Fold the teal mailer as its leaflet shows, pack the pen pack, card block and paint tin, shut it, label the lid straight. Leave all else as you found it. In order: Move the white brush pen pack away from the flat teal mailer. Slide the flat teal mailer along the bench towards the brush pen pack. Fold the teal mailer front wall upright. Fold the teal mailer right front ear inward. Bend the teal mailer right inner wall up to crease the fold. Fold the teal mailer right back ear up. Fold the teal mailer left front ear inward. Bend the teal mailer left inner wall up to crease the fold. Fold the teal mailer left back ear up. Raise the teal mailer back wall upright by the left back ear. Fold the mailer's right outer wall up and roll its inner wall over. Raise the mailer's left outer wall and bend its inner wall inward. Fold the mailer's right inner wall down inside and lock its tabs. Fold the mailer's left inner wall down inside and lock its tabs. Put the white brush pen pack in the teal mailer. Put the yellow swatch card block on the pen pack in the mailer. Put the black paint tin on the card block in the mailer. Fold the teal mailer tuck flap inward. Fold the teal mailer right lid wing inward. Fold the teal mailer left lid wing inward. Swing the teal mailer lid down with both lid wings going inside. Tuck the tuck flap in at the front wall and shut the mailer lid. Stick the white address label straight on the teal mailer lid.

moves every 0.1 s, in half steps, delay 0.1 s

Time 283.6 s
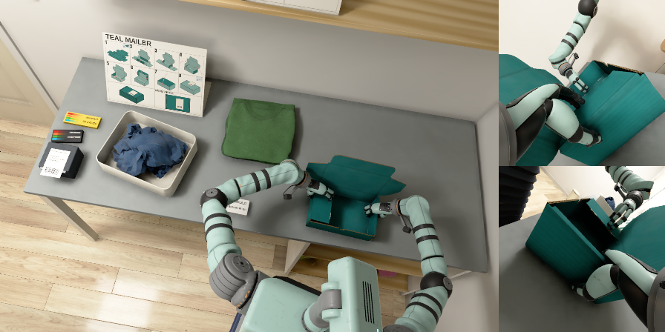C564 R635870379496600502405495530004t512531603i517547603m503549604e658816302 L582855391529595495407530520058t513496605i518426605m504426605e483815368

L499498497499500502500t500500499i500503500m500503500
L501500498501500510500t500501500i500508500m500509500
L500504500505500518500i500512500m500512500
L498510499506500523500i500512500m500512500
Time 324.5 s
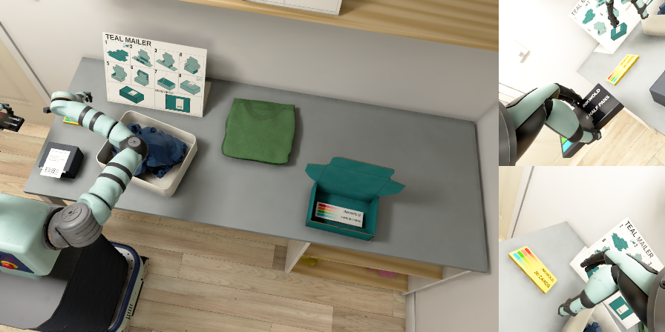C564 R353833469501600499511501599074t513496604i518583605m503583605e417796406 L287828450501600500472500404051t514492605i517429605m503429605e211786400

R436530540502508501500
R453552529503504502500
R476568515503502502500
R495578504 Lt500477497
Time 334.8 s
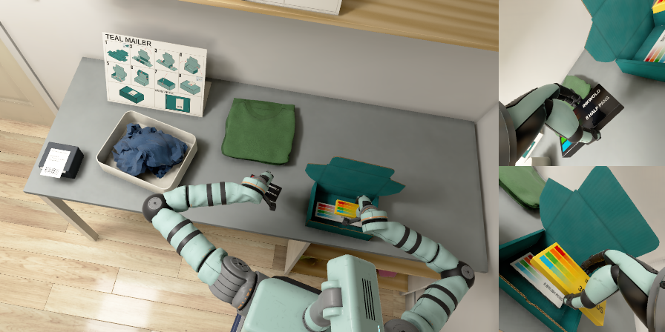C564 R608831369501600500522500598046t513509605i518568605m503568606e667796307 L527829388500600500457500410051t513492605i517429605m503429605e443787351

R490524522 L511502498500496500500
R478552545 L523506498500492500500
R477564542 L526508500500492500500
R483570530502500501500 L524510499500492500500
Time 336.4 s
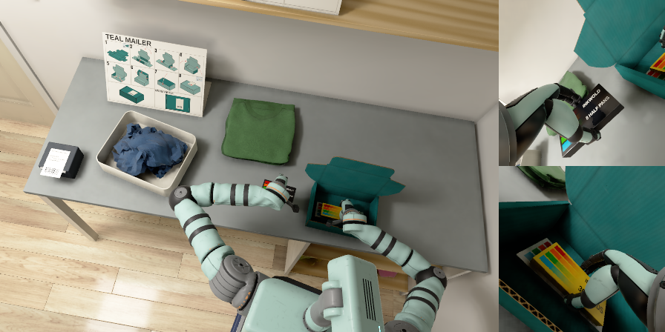C564 R604865379500600500522500598046t513509605i518568605m503568606e656817307 L541836389499600500473500404051t513492605i517430605m503429605e460798363

Rt500506500i500496500m500498500
Rt500499500i501500500m499500500
Rt500499500i500501500m499501500
Rt500499500i500502500m500502500
Rt500498500i500503500m500503500
Rt500495500i500506500m500506500
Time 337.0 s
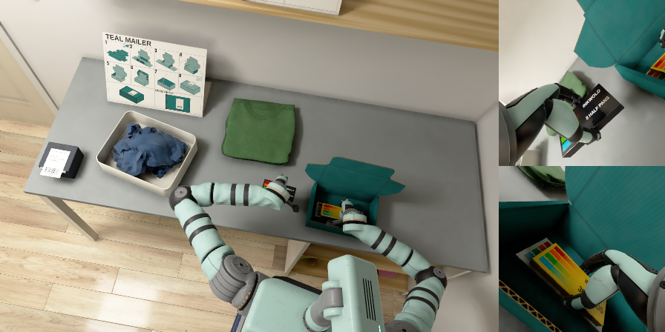C564 R604865379500600500522500598051t513507605i518570605m503570606e656817307 L541835389499600500473500404051t513492605i517430605m503429605e460798363

Rt500491500i500510500m500510500
Rt500487500i500514500m500514500
Rt500485497i500516497m500516498
Rt500488496m500513497
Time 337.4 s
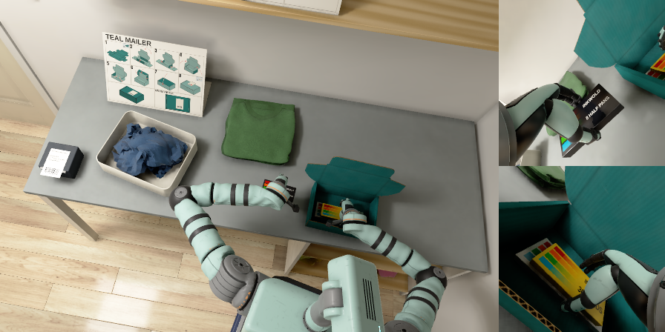C564 R604865379500600500522500598071t513498605i518582606m503580606e656817307 L541835389499600500473500404051t513492605i517430605m503429605e460798363

Rt500493497i500505497
hold
hold
Ri500504498 Lm501507499
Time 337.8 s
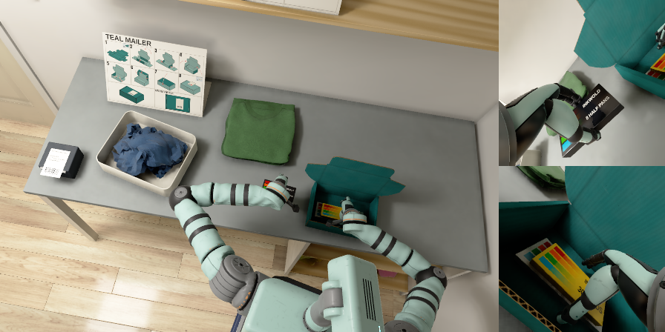C564 R604865379500600500522500598080t513486601i518589604m503593603e656817307 L541835389499600500473500404051t513492605i517430605m503429605e460798363

Ri500504498
hold
R499486497
R501470498
R505444496500498500500
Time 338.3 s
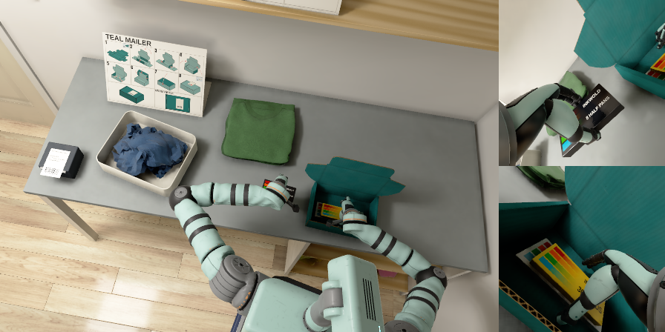C564 R604864378500600500522500598080t513486601i518589604m503593603e657817307 L541835389499600500473500404051t513492605i518430605m504429605e460798363

R507420493500496500500e521456509
R514404490503494499500
R523402486507492500500 L508496495
R543416478516490501500 L545498489500498500500
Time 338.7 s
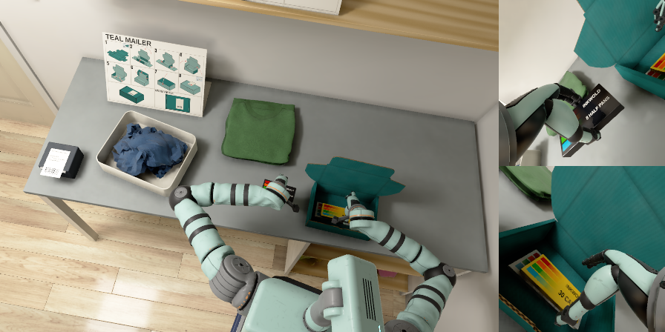C564 R606848378500600501519499598080t513486601i518589604m503593603e661808308 L541836389499600500473500404051t513492605i518430605m504429605e460798363

R563436472526486500500 L585502484
R575456473532484502500 L606502481500498500500
R578464472532484502500 L609500480500496500500
R573466471533484500500 L604500479
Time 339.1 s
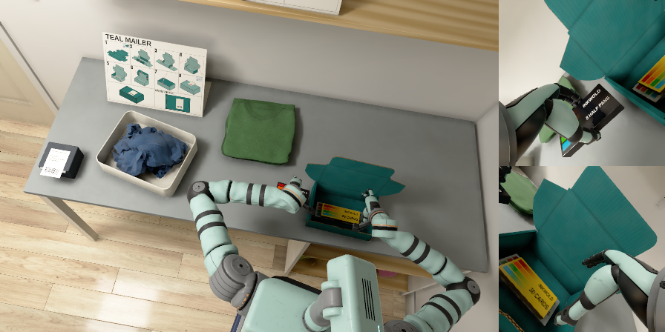C564 R618834374499598520509481598080t513486601i518590604m503593603e674803294 L556837386500600500474500403051t513492605i518430605m504429605e477802370

R571468472533484500500 L601502480501498498500
R571468472533484500500 L600502479501498498500
R571466472535484501500 L600502479501498498500e605512492
R572468473535484501500 L600502482501498498500
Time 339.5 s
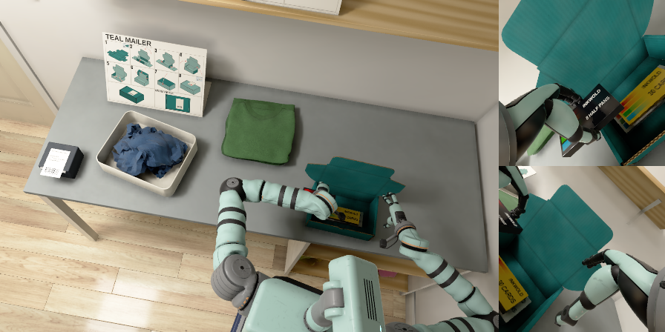C564 R634826368494590543498457590080t513486601i518590604m503593603e683798270 L580838382499600500477500403051t513492605i518430605m504429605e502803374

R572470473533484500500 L597510482
R572468473533484500500 L576536485501498498500
R567470474532484499500 L550562489
R539484485520490499500 L522578495
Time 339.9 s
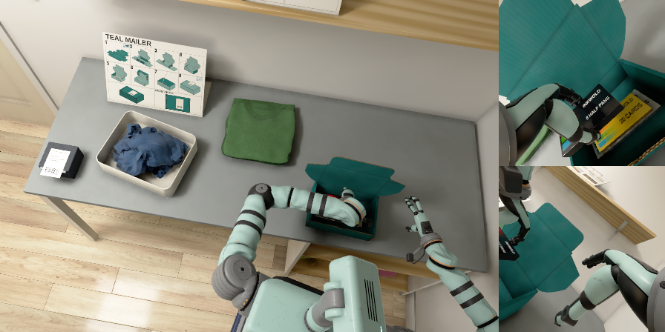C564 R651819363487576563488436576080t513486601i518590604m503593603e685792250 L601843379498600500478500402051t513492605i518430605m504429605e523806369

R510494495 L501580498
L494562501
L494538501
L496516499
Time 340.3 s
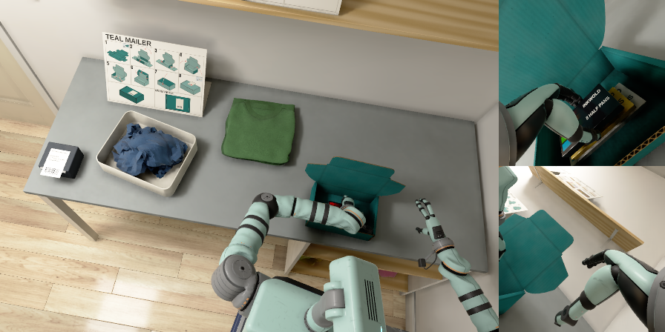C564 R656817362485571569485429569080t513486601i518590604m503593603e684794245 L604859378499600500478500402051t513492605i518430605m504429605e525814365

hold
hold
Lt502477496
hold
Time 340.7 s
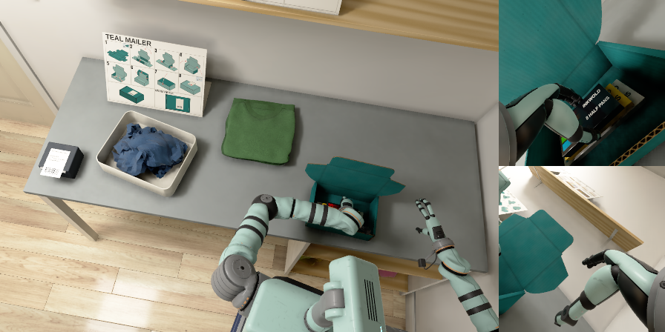C564 R656817362485571569485429569080t513486601i518590604m503593603e684794245 L604861378499600500478500402051t513492605i518430605m504429605e524815364

hold
L496496499
R494496498 L494496498
hold
hold
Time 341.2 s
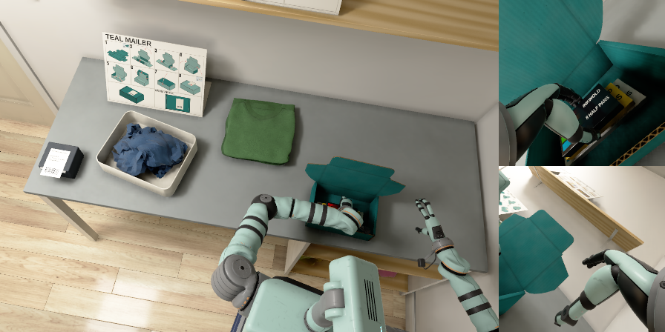C564 R655817362485571569485429569080t513486601i518591604m503593603e684794245 L604861379499600500478500402051t513492604i518429605m504429605e524815364

hold
R488478533515500503500 Lt501486499i499509499m500504500
R477460568529500507500 Lt500498500i500502500m500501500
R471458581533502507500 Lt500501500i500499500m500499500
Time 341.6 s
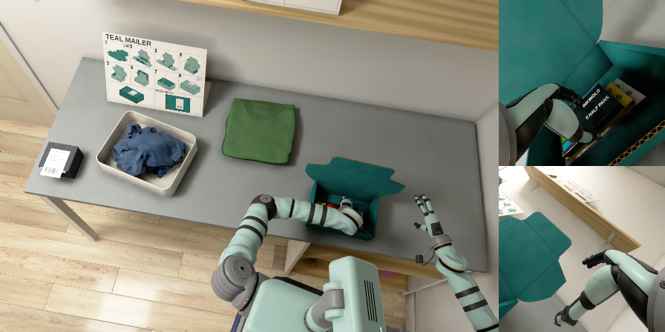C564 R654814367483565574486424563080t513486601i518591603m503593603e684798248 L604861378499600500478500402051t513492604i517429605m504428606e524815364

R464460581534502506500 Lt500501500i500499500m500499500
R448470573532502506500 Lt500501500i500498500m500498500
R430482564527500506500 Lt500502500i500497500m500497500
R419492555526500505500 Lt500508500i500493500m500493500
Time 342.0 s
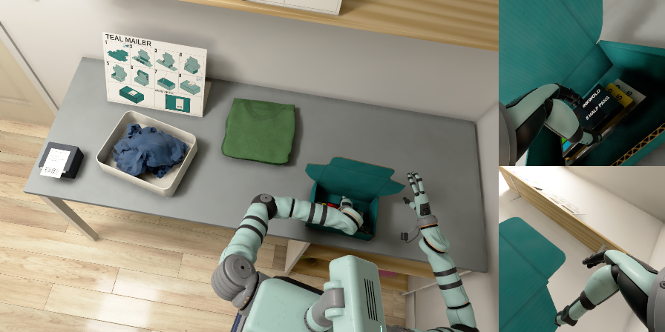C564 R644807385481545587491411544080t513486601i518591603m503593603e676820265 L604861379499600500478500402056t513495604i518427605m504427606e524815364

R414500551523502505500 L493498500500502500500t500512500i500488500m500488500
R411502549521502504500 L472502506500514500500t500514498i500485498m500485499
R417502544518500502500 L447506511500526500500t500512496i500487496m500486497
R446500527511500502500 L437510512498530499500t500508497i500493497m500492498e420494524
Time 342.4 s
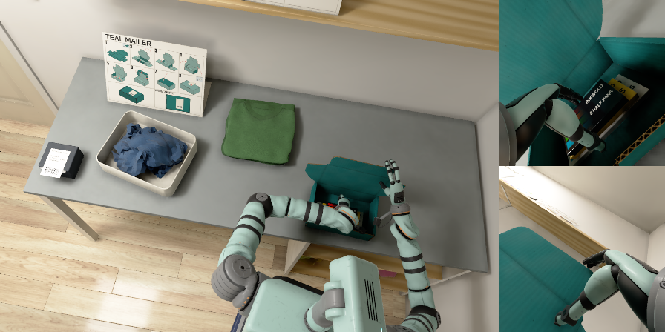C564 R626807397480529594494404528080t513486601i518591603m503593603e656839281 L600862380499600500471500404081t513508604i518412605m504413605e521815366

Ri500501499 L442514512498528499500e424490517
L462518507500518500500
L484520502500508500500
L496522499
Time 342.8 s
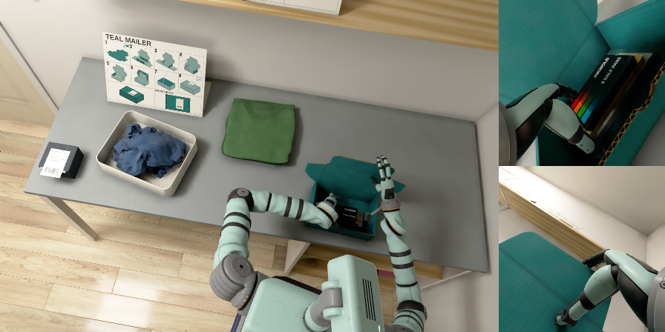C564 R621807399480526594495403525080t513486601i518590604m503593603e648842285 L590866382500600500455500411081t513514601i518407602m504407604e505814369

R498498499 L498522499
Ri500504498 L498522499
R497498498 L498520499
R498506496 L497518498
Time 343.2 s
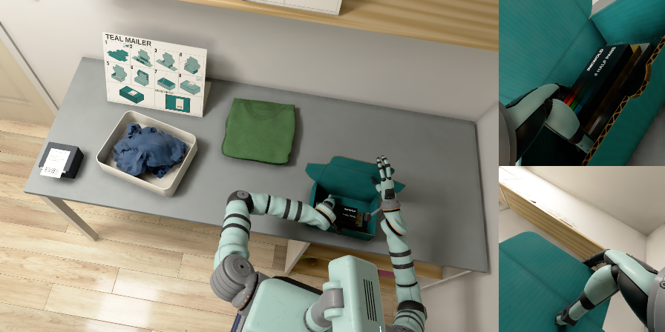C564 R621807399479526594495403525080t513486601i517589604m503593603e647842285 L590870382500600501455501411081t513514601i518407602m504407603e505816368

R501516498 Lm500500501
R501520498
R501518496 Lt500499500
R496516483i500501499
